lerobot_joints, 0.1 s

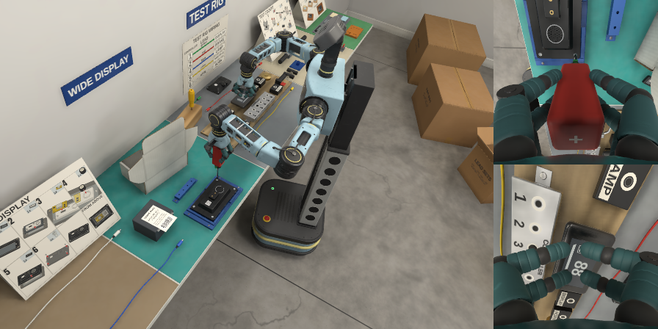R joints 74 49 -80 117 -100 93 -113, 411 -158 102, 1 0 -100, 100 0 1, 9, tips 19 -13 109, 19 12 109, -19 13 109, -19 -12 109. L joints 88 82 -78 108 -85 99 9, 415 385 197, -1 -4 -100, 95 -31 0, 30, tips 19 23 129, 19 -23 130, -19 -25 131, -19 26 130. Torso joints 674. Base. Camera 214 1400 1299, 5 -67 -74, -97 -20 11
{"right_j1.pos": 74.4, "right_j2.pos": 49.4, "right_j3.pos": -80.1, "right_j4.pos": 117.3, "right_j5.pos": -100.3, "right_j6.pos": 92.7, "right_j7.pos": -113.2, "right_grip.pos": 8, "right_thumb_x.pos": 18.6, "right_thumb_y.pos": -12.5, "right_thumb_z.pos": 109.0, "right_index_x.pos": 18.6, "right_index_y.pos": 12.3, "right_index_z.pos": 108.9, "right_middle_x.pos": -18.6, "right_middle_y.pos": 12.6, "right_middle_z.pos": 108.7, "right_ring_x.pos": -18.6, "right_ring_y.pos": -12.1, "right_ring_z.pos": 109.3, "left_j1.pos": 88.1, "left_j2.pos": 81.9, "left_j3.pos": -78.1, "left_j4.pos": 108.5, "left_j5.pos": -85.0, "left_j6.pos": 99.1, "left_j7.pos": 9.0, "left_grip.pos": 27, "left_thumb_x.pos": 18.9, "left_thumb_y.pos": 23.0, "left_thumb_z.pos": 129.3, "left_index_x.pos": 18.6, "left_index_y.pos": -23.4, "left_index_z.pos": 130.0, "left_middle_x.pos": -18.6, "left_middle_y.pos": -25.4, "left_middle_z.pos": 130.7, "left_ring_x.pos": -18.6, "left_ring_y.pos": 25.8, "left_ring_z.pos": 130.5, "t1.pos": 674.0, "forward.pos": 0.0, "left.pos": 0.0, "turn_left.pos": 0.0}

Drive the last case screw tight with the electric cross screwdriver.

{"right_j1.pos": 74.4, "right_j2.pos": 49.2, "right_j3.pos": -80.0, "right_j4.pos": 117.1, "right_j5.pos": -100.2, "right_j6.pos": 92.8, "right_j7.pos": -113.2, "right_grip.pos": 8, "right_thumb_x.pos": 18.6, "right_thumb_y.pos": -12.6, "right_thumb_z.pos": 109.1, "right_index_x.pos": 18.6, "right_index_y.pos": 12.4, "right_index_z.pos": 109.0, "right_middle_x.pos": -18.6, "right_middle_y.pos": 12.7, "right_middle_z.pos": 108.6, "right_ring_x.pos": -18.6, "right_ring_y.pos": -12.3, "right_ring_z.pos": 109.5, "left_j1.pos": 87.6, "left_j2.pos": 82.0, "left_j3.pos": -78.5, "left_j4.pos": 108.5, "left_j5.pos": -85.2, "left_j6.pos": 98.5, "left_j7.pos": 8.8, "left_grip.pos": 14, "left_thumb_x.pos": 18.3, "left_thumb_y.pos": -0.3, "left_thumb_z.pos": 120.1, "left_index_x.pos": 19.6, "left_index_y.pos": 14.8, "left_index_z.pos": 109.5, "left_middle_x.pos": -17.6, "left_middle_y.pos": 15.6, "left_middle_z.pos": 108.7, "left_ring_x.pos": -17.6, "left_ring_y.pos": -15.2, "left_ring_z.pos": 108.5, "t1.pos": 673.6, "forward.pos": -0.2, "left.pos": 0.0, "turn_left.pos": 0.0}
